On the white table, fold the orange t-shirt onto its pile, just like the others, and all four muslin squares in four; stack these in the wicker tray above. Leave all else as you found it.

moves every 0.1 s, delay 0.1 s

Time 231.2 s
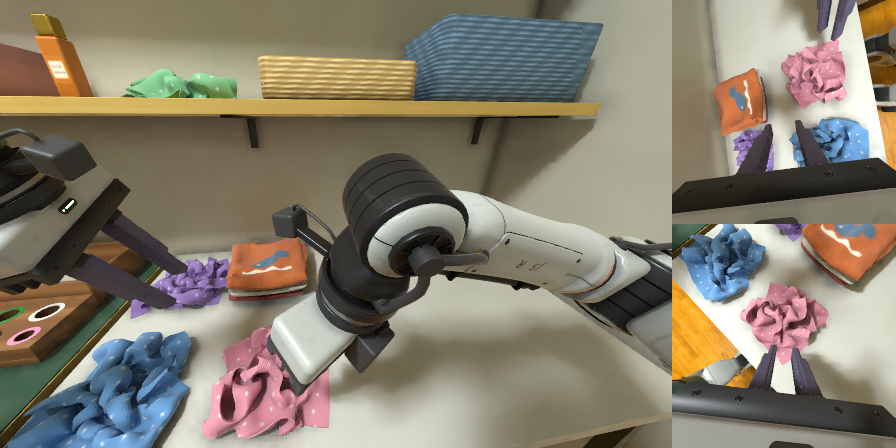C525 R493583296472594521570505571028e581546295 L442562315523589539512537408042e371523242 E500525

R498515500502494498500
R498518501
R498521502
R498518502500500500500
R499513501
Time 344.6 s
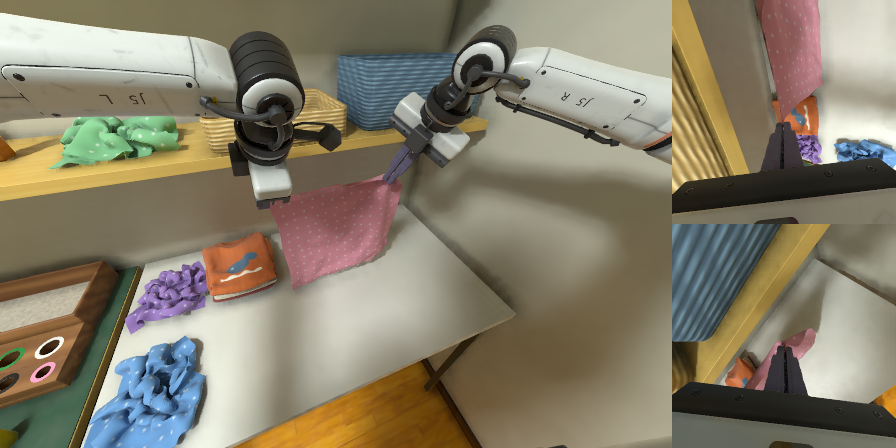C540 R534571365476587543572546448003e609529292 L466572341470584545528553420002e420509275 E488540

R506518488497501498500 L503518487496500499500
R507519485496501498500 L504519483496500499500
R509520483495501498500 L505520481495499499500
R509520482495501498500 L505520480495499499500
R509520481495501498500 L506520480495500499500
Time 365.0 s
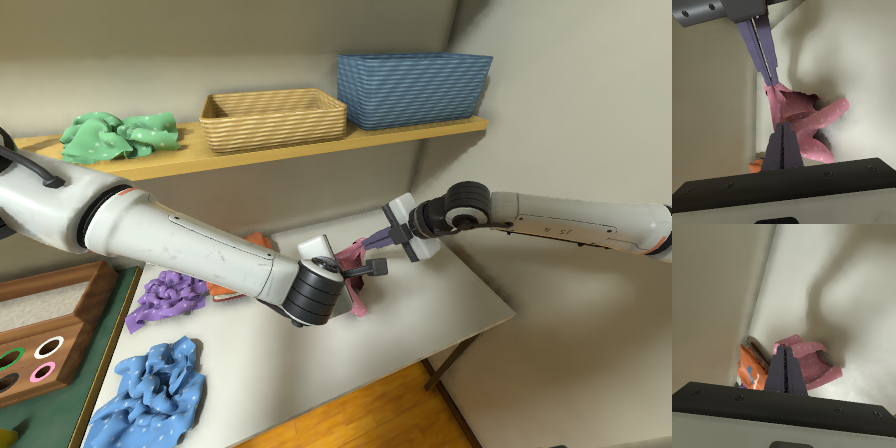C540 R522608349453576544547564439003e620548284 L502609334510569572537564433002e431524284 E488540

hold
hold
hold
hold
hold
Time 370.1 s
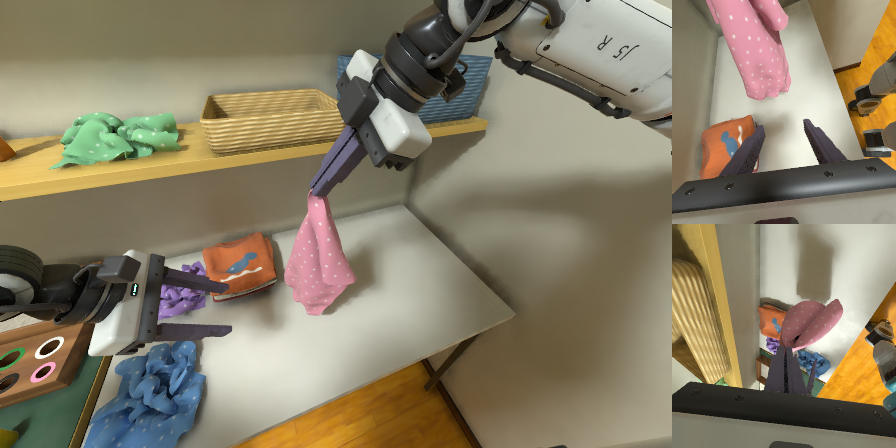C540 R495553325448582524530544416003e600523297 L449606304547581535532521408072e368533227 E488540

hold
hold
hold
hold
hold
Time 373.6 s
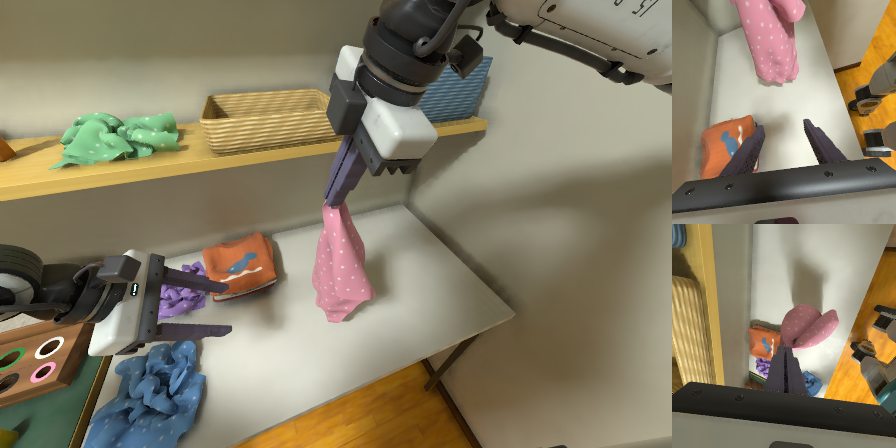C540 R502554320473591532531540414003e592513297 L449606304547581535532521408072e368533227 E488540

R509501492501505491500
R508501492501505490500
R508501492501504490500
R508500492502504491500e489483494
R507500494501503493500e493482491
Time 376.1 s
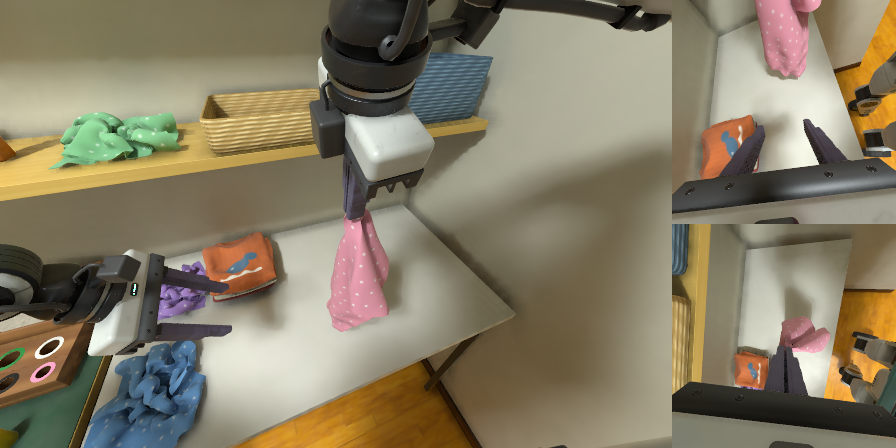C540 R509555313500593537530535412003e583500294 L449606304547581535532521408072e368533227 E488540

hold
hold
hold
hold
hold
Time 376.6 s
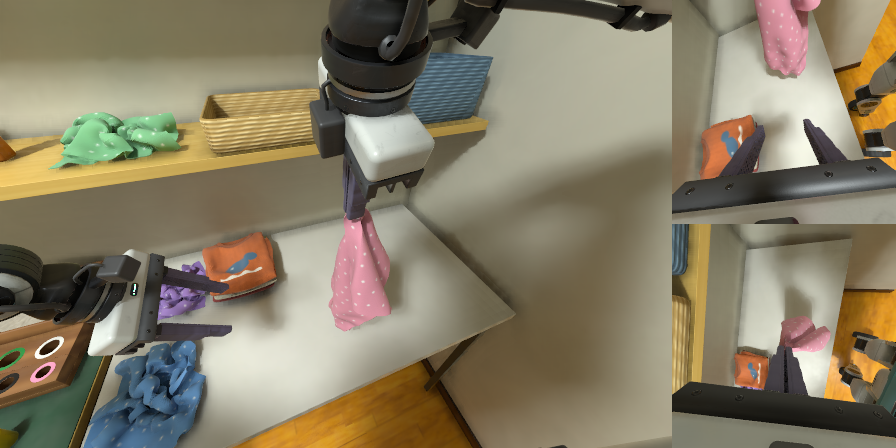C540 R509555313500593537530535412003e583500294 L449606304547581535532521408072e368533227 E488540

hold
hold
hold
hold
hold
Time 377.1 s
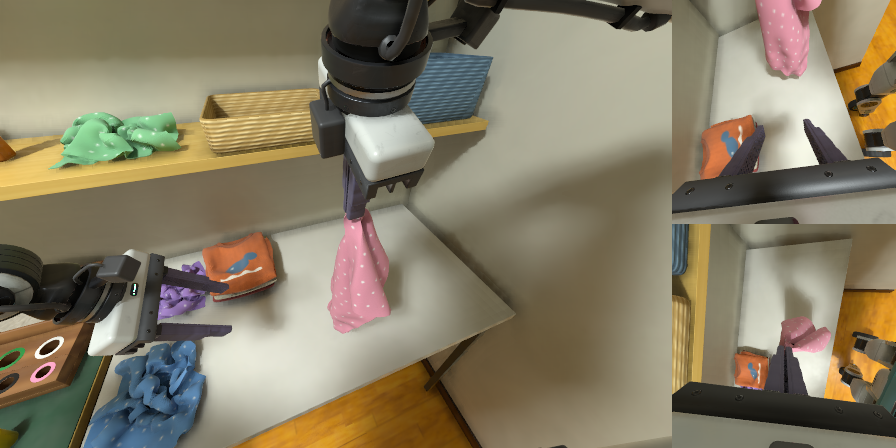C540 R509555313500593537530535412003e583500294 L449606304547581535532521408072e368533227 E488540

hold
hold
hold
hold
hold
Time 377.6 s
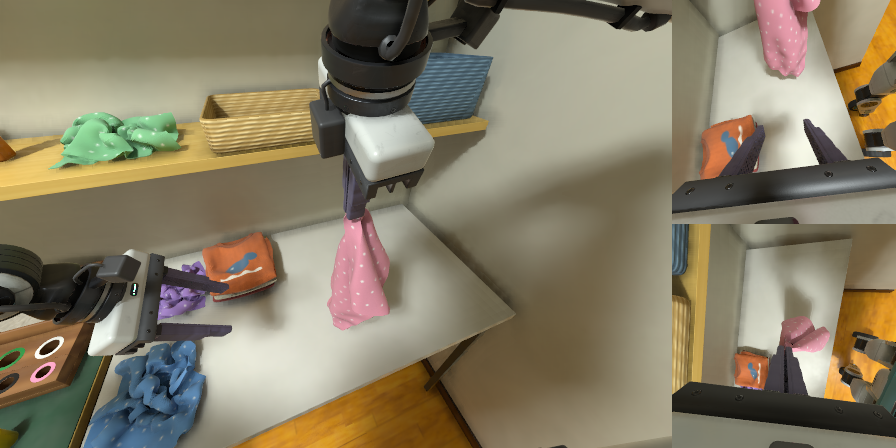C540 R509555313500593537530535412003e583500294 L449606304547581535532521408072e368533227 E488540

hold
hold
R490500499499499502500 L496500499
R479500498498499503500 L491500497
R470501497497498505500 L486500496
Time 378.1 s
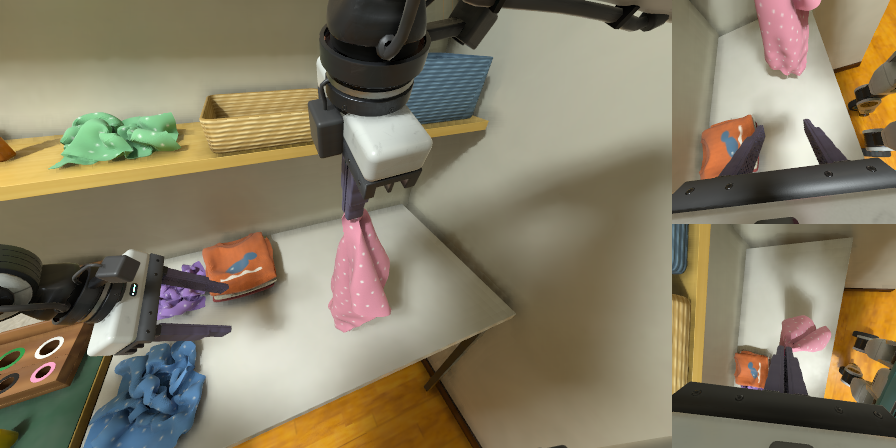C540 R507555313499593537530535412003e582501294 L449606304547581535532521408072e368533227 E488540

R465501496496497507500 L485500495
R467500496496497507500 L486500495
R470500497496497507500 L486500495
R473500498496497508500 L488500495
R478501499496497508500 L490500496
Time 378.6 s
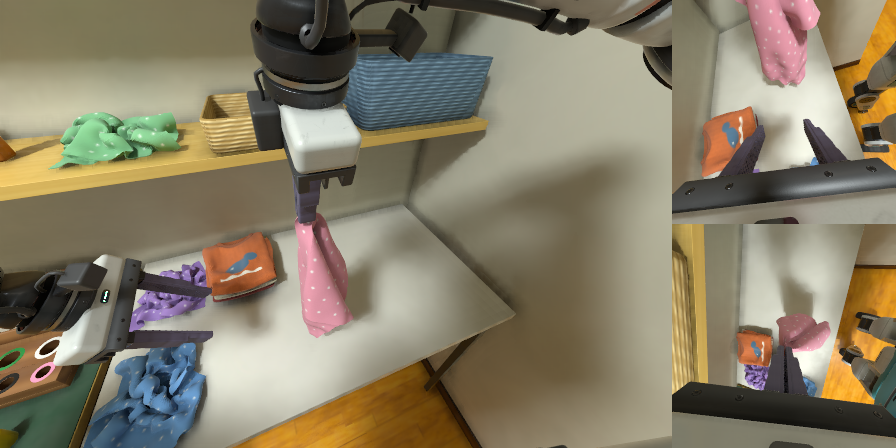C540 R490555311487595530531532410003e573502297 L441606302547581535532521408072e366537218 E488540

R484501500496497507500 L493501498
R489500501496498507500 L495501499
R494502502496498507500
R498505502496497507500
R501510503497497507500
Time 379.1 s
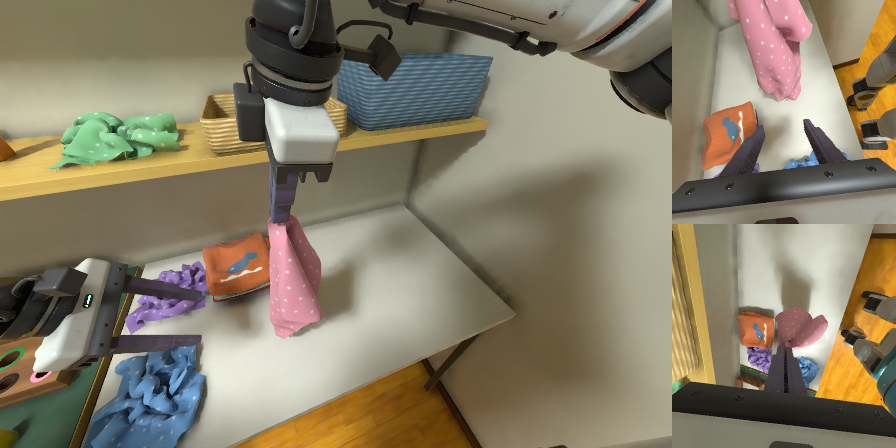C540 R481556311473594521531529410003e573507300 L437606300547581535532521408072e366538215 E488540

R504514503497498506500
R506516503496498505500
R507518504496498505500
R508519505496498506500
R509519505497498505500
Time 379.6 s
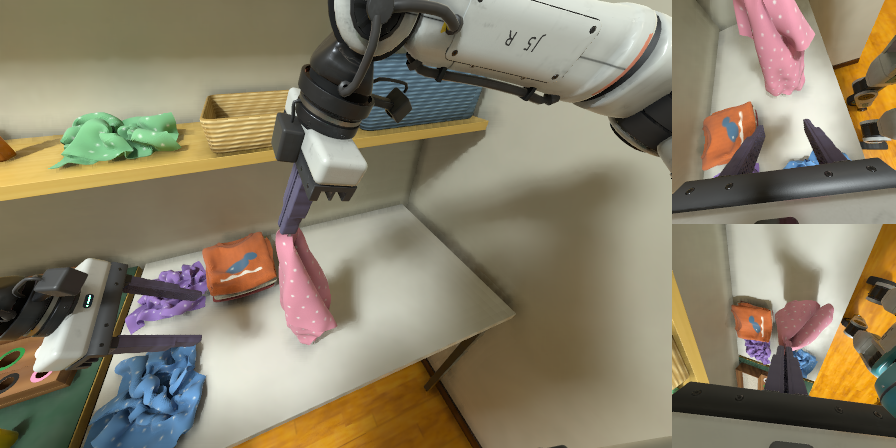C540 R484563313462591514532527409003e583517302 L438606300547581535532521408072e366538215 E488540

R510518506498499503500 L501500500499500500500
R511518506499499501500 L501500500498500501500
R514519507499499501500 L502501501497499501500
R516520508 L503502501498499501500
R518520509 L504502501498500501500
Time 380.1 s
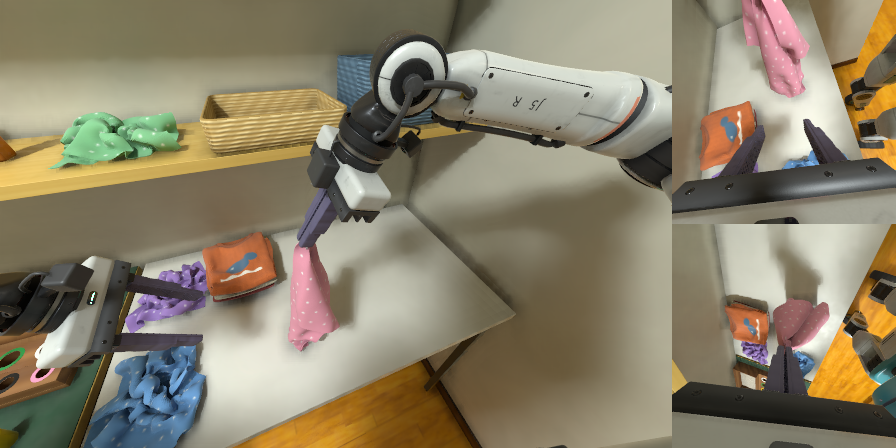C540 R490574317456589509533526409003e593526302 L438606301546583533533519407072e366537217 E488540

R518520510499500500500 L504502501498500501500
R519521510 L505503502498500501500
R520521510499500501500e518510491 L505503503498500501500
R520521510 L505502503498500501500
R519521510 L506502502497499501500
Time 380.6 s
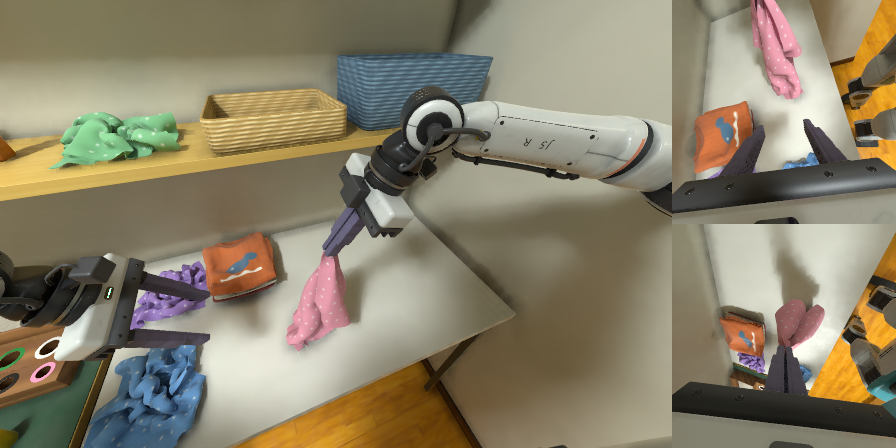C540 R500585322455589508533525409003e603533298 L441608301544585530532516407072e367535222 E488540

R518521510499500500500 L506503502497499501500e503492512
R518521510 L506504502498500502500
R519522510499500500500 L507504501498500502500
R519522510 L507504501498500502500
R519522510499500501500 L507505502498500502500
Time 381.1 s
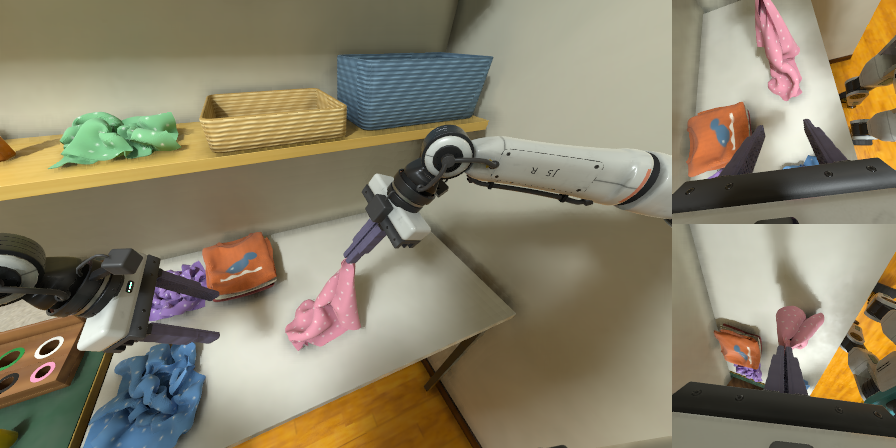C540 R511597327454589506533523408003e610540293 L444609302541587526533513406072e369532229 E488540

R519523510 L508506503498500501500
R518523510499500500500 L509506503497499501500
R518522511499500500500 L509506502497499502500
R519521510 L509505502498500502500
R519521509499500500500 L508505502498500502500
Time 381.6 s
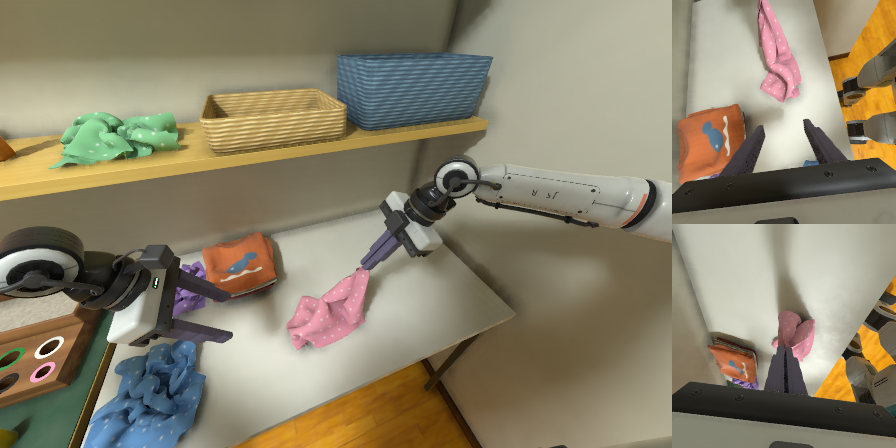C540 R521610333453588504533522408003e615546289 L449613304538590522533509406072e372529238 E488540

R518520509 L508506503498500502500
R518519510499500500500 L508506503498500502500
R518519510 L509505503497500502500
R518518509499500500500 L509505502497500502500
R518518509 L509506502498500501500
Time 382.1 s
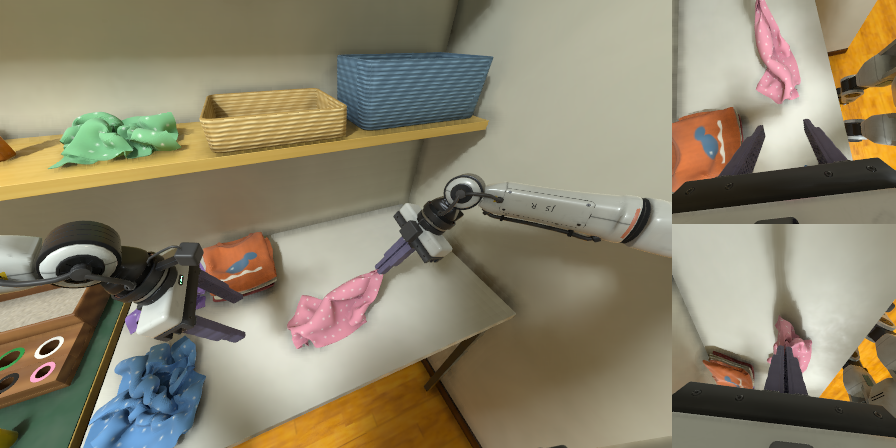C540 R531621338453588503533520408003e618550286 L453616305535592518533506406072e377528247 E488540

R518518510 L508506503498500501500e510495514
R518517509499500499500 L508506503497500502500e512495516
R518517509 L509505503497499502500
R517516509 L509506503498499502500
R516515508 L509505503498500502500
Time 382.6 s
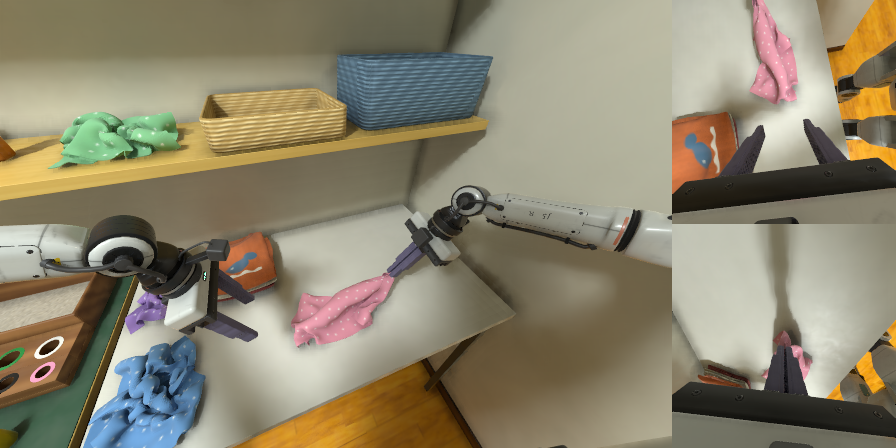C540 R541631343453589501533518407003e618553285 L458619306531594513533502406072e383526255 E488540

R513512506499501500500 L507504502
R509508505 L504503501499500501500
R504503503500500499500 L502502500
hold
hold
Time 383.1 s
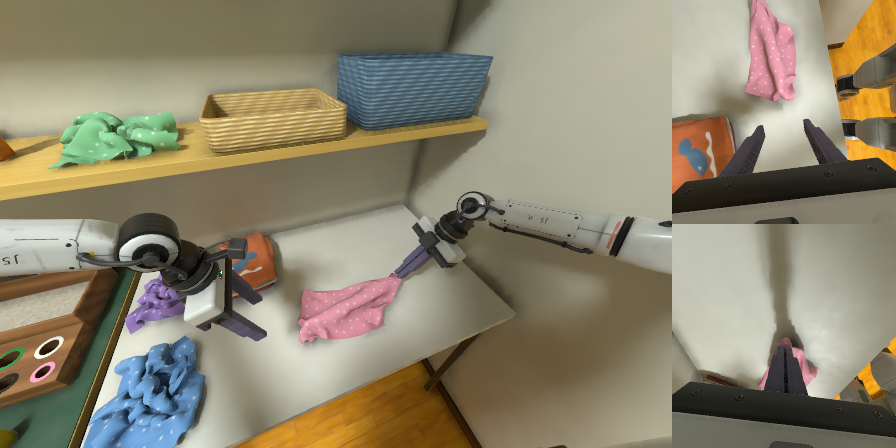C540 R548636346454589500533517407003e618555285 L461621307529595511533500406072e387526260 E488540

hold
hold
R497495499e500495501 L502500500501498498500
R494488499501500501500e502492499 L505500499502497496493
R491482498502500501500 L508500497504495494500
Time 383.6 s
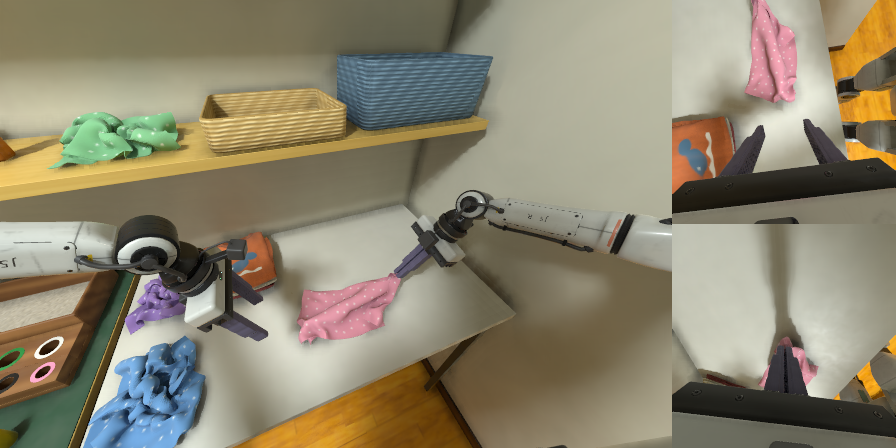C540 R546635346454589501533518407003e618554285 L462621307531594512535501406072e386526259 E488540

R488478497502500501500 L511500497505493492500
R487476498502500501500 L512500497505493492500
R487476498502500501500 L512500498505493492490
R486477497502500501500 L512500499505493492500
R486477497502499501500 L512500499505494492500
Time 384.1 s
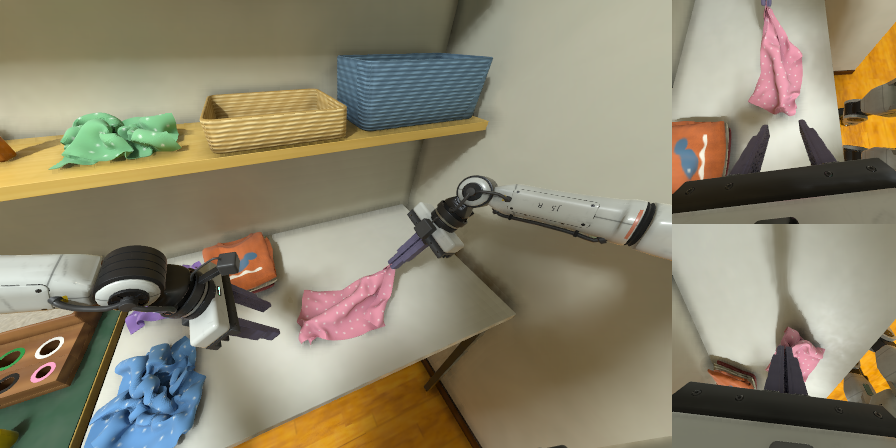C540 R540623345452588505532522408003e619550284 L468621306541588525547503412055e382529255 E488540

R486477497 L511501499504494493500
R485477498501500501500 L512501500504495493494
R484478498502500501500 L512501500504496494500
R484478497502500501500 L511501500503496495500e497513499
R485478497502500501500 L511502500503496495500e499515500
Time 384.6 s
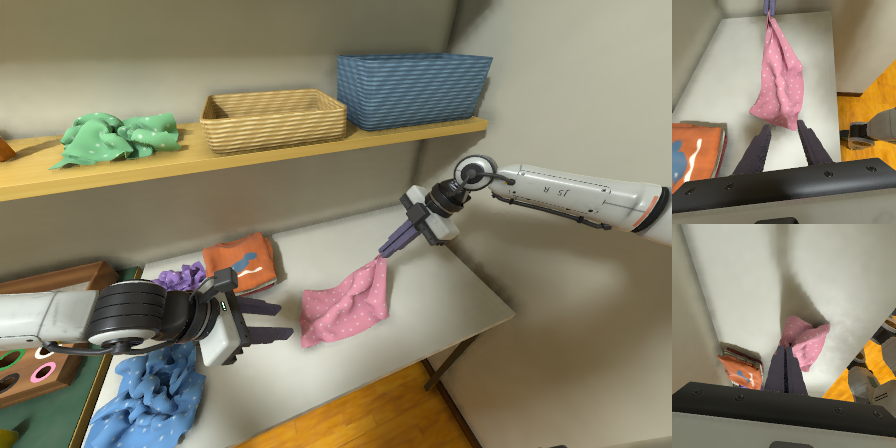C540 R532610343451587507533526409003e618547286 L475622305549580536556503417049e379536253 E488540

R485478497502500501500 L512503500503496495494e499520500
R484478497502500501500e498495503 L512502501503495495500e499523499
R483478497502500501500e495491505 L512502502504495495493e499523499
R483479496502500501500 L512503502504496495500e500525498
R483478497502500501500 L512503502503496495500e501525498
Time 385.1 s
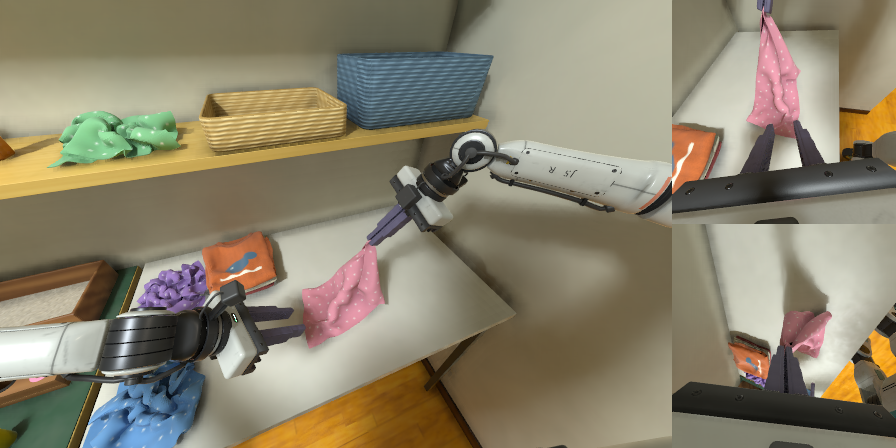C540 R523597342450586511532530410003e616543288 L482623306553572545563502422036e379546254 E488540

R483480497502499501500 L512505502503496495500e502524499
R484480497502500501500 L512504503503496495500
R487484498 L509502503503497496500
R491489498501500500500 L506501502502498497500e501517495
R495495499 L503501501501499498500
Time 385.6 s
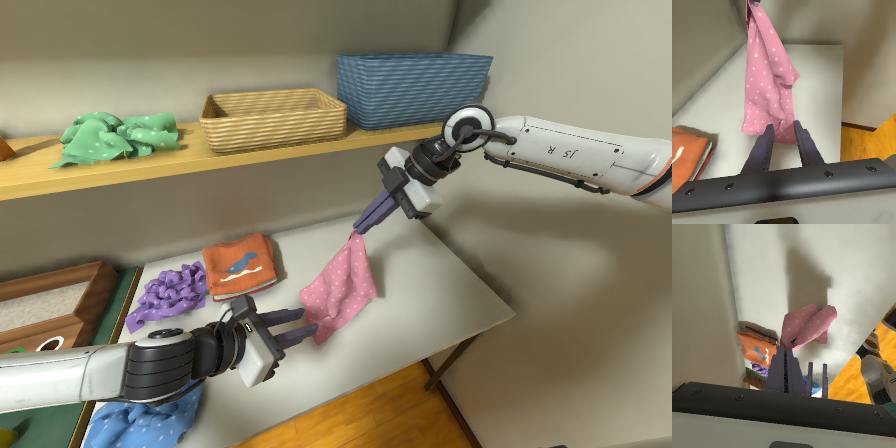C540 R514587340449585514531534411003e613539291 L487625307555565552568501427036e381559253 E488540

hold
hold
hold
hold
hold
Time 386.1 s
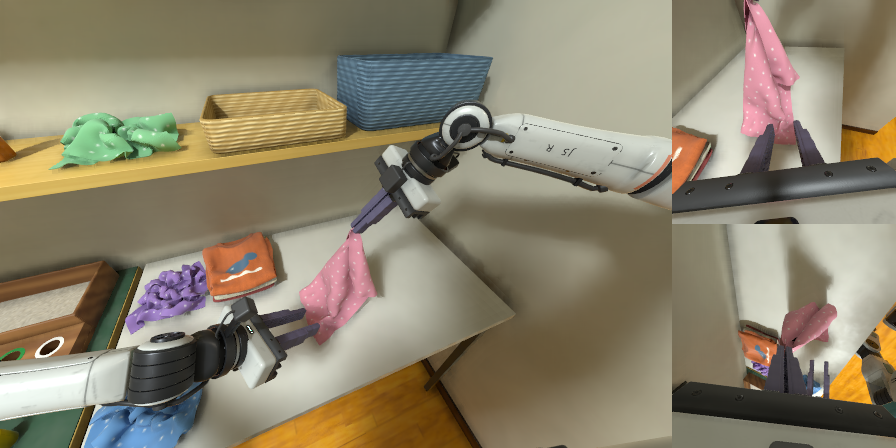C540 R514587340449585514532534411003e612538292 L488625307556564552568500427036e381562252 E488540

hold
hold
L502503501498501503500
L504507502495502506500
L505511503493504510500
L505513503491505512506
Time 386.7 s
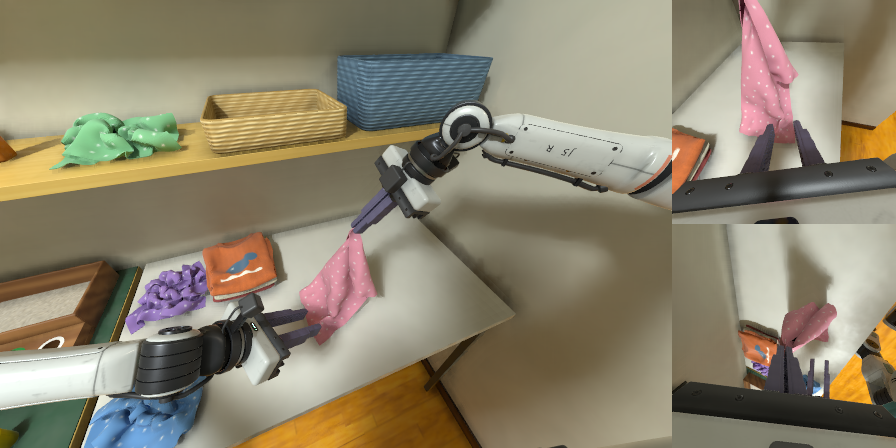C540 R514587340449585514531534411003e612538292 L489627308554568549567501426036e383560256 E488540

L505514502490505513500
L504514502490505513512e530475531
L504514502491505513500e531478528
L503514502491505513500e533482525
L503515501490504513500
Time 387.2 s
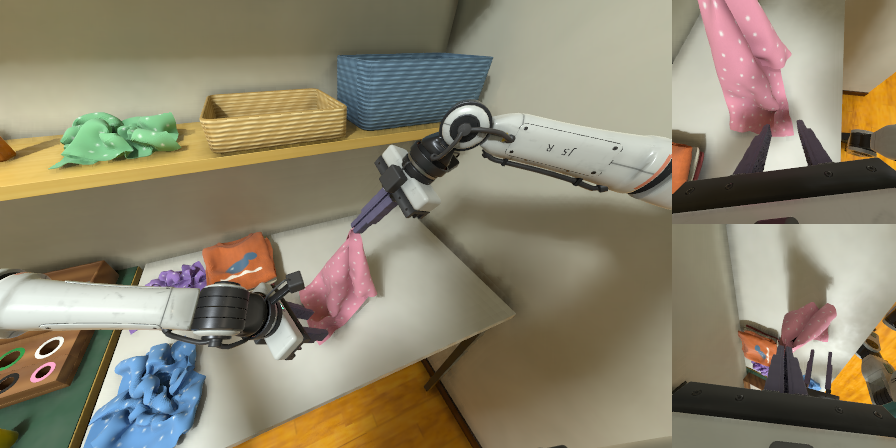C540 R514587340449585514532534411003e612538292 L491634309539587531559503419048e397547272 E488540

L502515501490504513500
L502515501491505511500
L502514502493504509500
L502516502494503508500
L503516502496502506500
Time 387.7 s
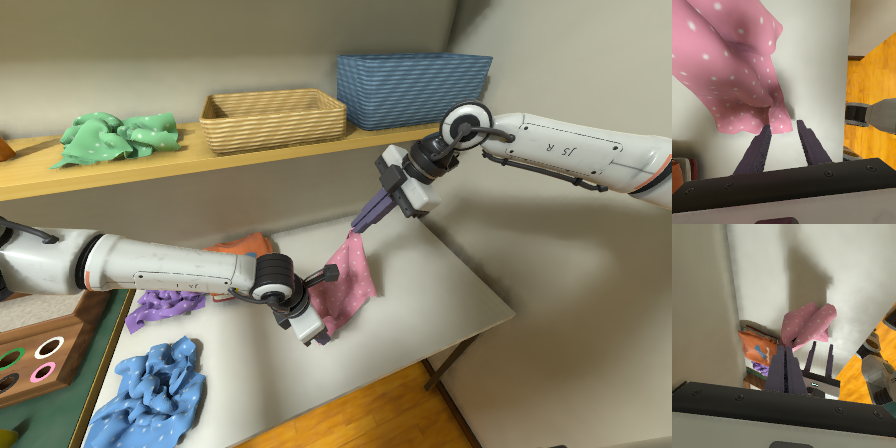C540 R514587340449585514532534411003e612538292 L493642310521597514552501415048e414544282 E488540

L502515501497502505500
L500513500498501504500
L500511500
L499509500500500500500
L500506501
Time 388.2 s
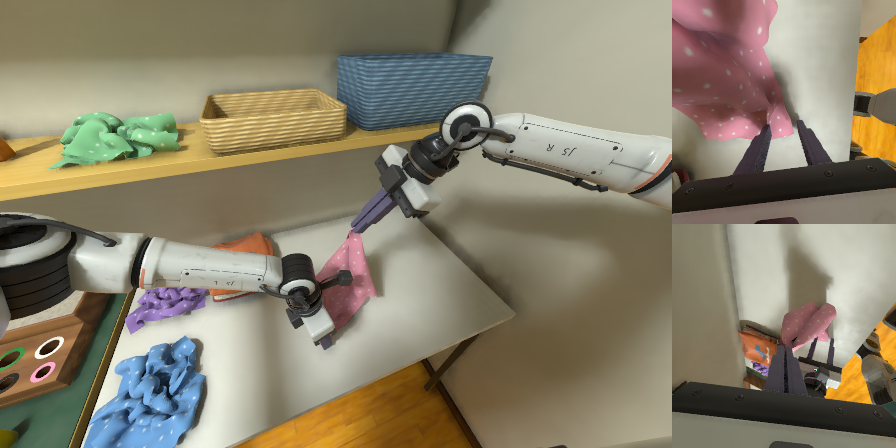C540 R514587340449585514532534411003e612538292 L493650311512599507549501413048e422549284 E488540

L500503501
L500504500
hold
hold
hold
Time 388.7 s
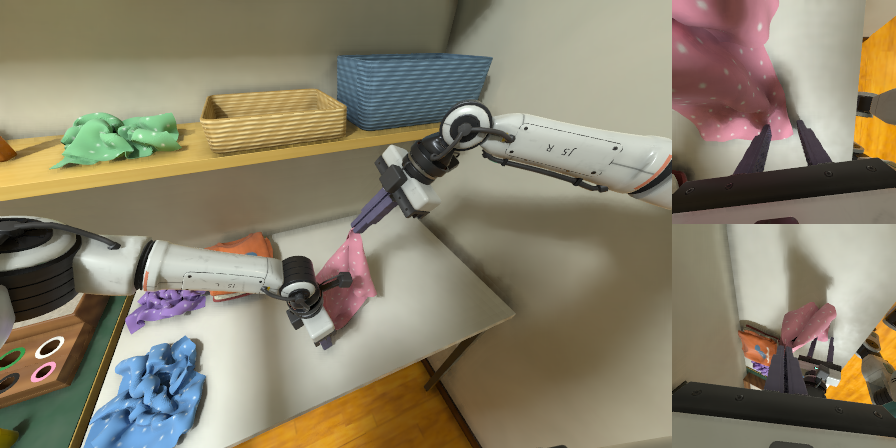C540 R514587340449585514532534411003e612538292 L493651311512599508549501413048e423550284 E488540

L500504499499500500491
hold
hold
hold
hold
L500503499499501499497
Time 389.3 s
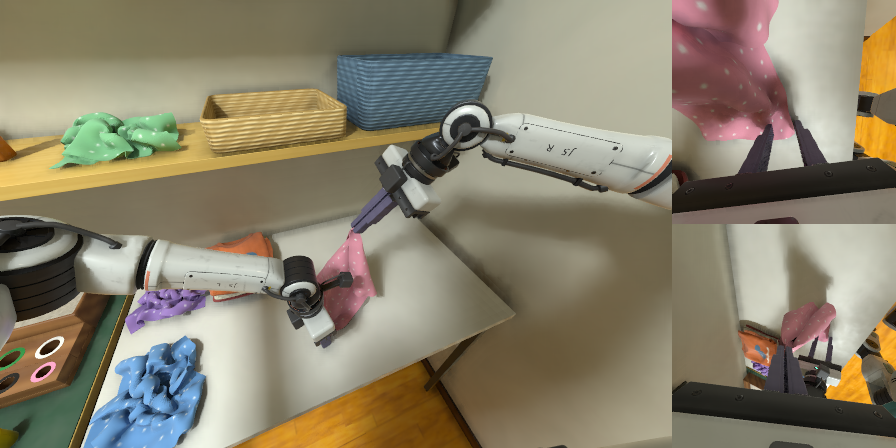C540 R514587340449585514532534411003e612538292 L493651311511599508549501413039e423549285 E488540

hold
L500504498
L500504498499499499493
hold
L500504498499500500500
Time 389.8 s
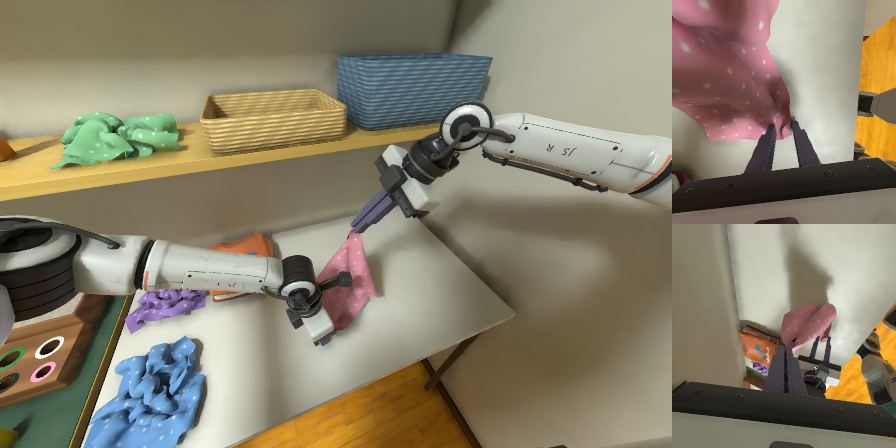C540 R514587340449585514532534411003e612538292 L493651311512599508549501413029e422550284 E488540

hold
hold
hold
hold
hold
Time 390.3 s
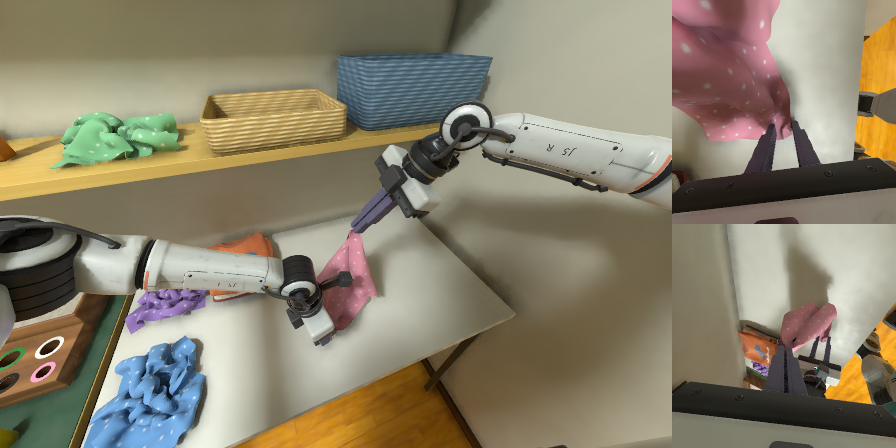C540 R514587340449585514532534411003e612538292 L493651311511599508549501413029e423550284 E488540

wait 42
L500504498499500499490
hold
hold
hold
hold
hold
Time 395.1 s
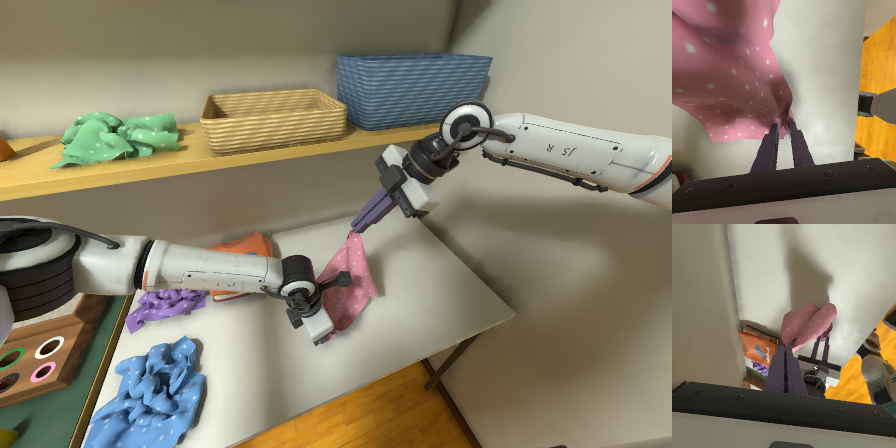C540 R514587340449585514532534411003e612538292 L493651311512599508549501413020e422550284 E488540

L500504497499500500490
hold
L500504498499500500494
L500504498499500500494
L500504498499500499494
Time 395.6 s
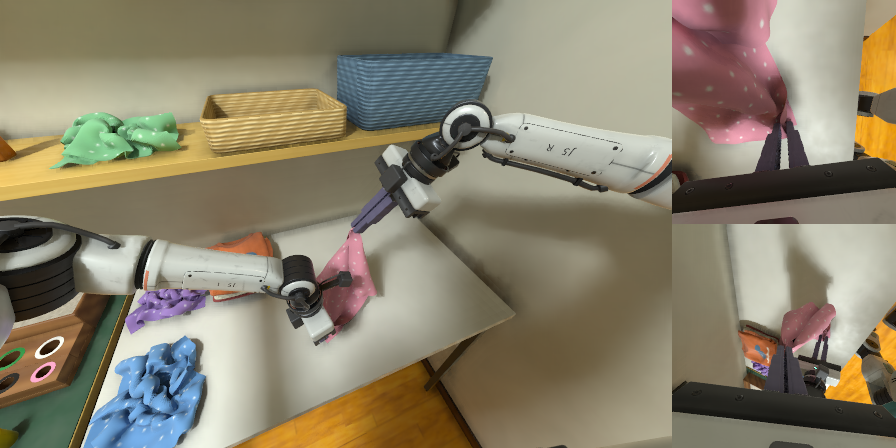C540 R514587340449585514532534411003e612538292 L493651311511599508549501413011e423550284 E488540

L500504498499500499494
L500504498499500500494
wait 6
L500503498
L500501498
L500498498
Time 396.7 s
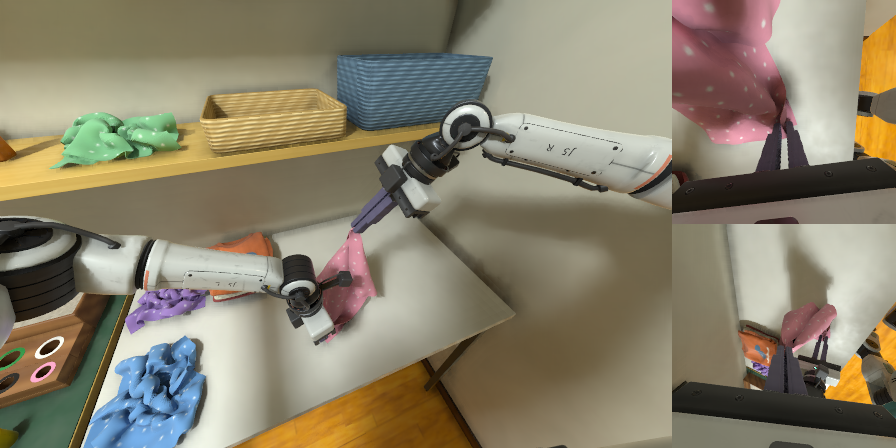C540 R514587340449585514532534411003e612538292 L493651311511599507549501413010e423550284 E488540

L500495499
L500491500
L500489501e499491500
L500486501e498487500
L500485502
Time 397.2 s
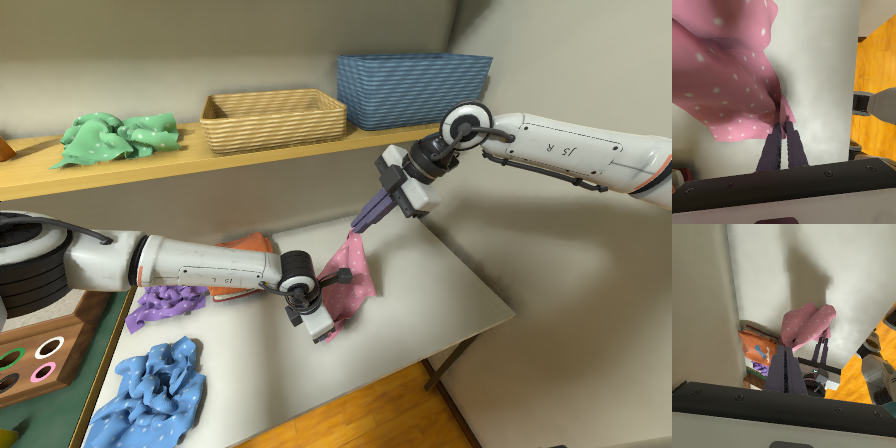C540 R514587340449585514532534411003e612538292 L493648311512599507549500413010e422547284 E488540

L499487502
L499490502
L500495500
hold
R500500500 L500500500
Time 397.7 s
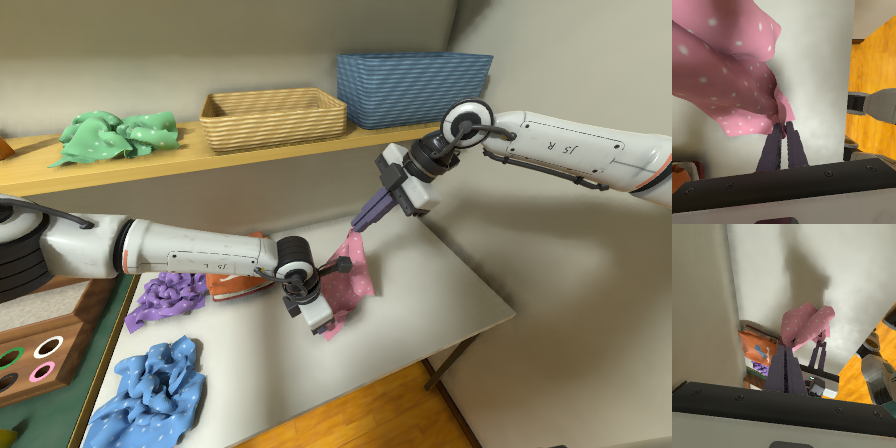C540 R514586340449585514532534411003e612538292 L493641312512599507549500413010e421542284 E488540

hold
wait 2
R504507501 L497498500501500499500
R509514502499500500500 L493494500502500497500
R514521502497500499500 L489491500502500496500
R517526503497500499500 L487489501502500495500
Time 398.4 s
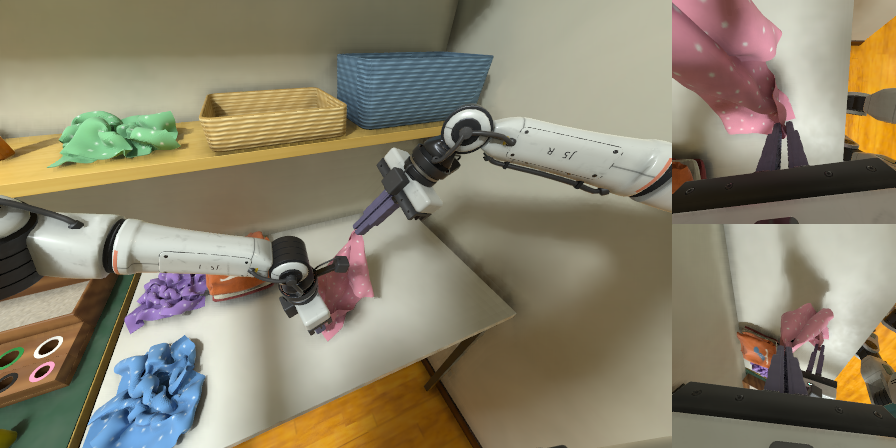C540 R515589340449585514532533411003e613539291 L491640312514599508549501413010e418542283 E488540

R518528503497500499500 L487488501502500495500
R517528503497500499500 L487488501502500495500
R516527503497500499500 L487489502502500496500
R515527503497500498500 L487490502503500496500
R515527503497500498500 L487490502503500495500
